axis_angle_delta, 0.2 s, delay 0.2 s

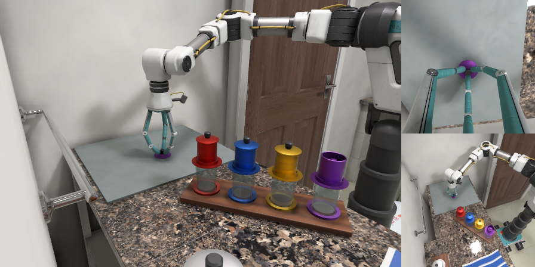R 574 -461 942, 0 0 -100, 66 75 -1, 15, tips 0 -15 200, 11 7 200, -12 7 200. Base. Camera 942 273 1310, -55 -76 -35, -81 58 1

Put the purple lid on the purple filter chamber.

gripper: 0.0; thumb: 0.0 1.2 -0.4; index: -1.4 -0.8 -0.6; middle: 1.3 -0.8 -0.6
base: 0.0 0.0 0.0
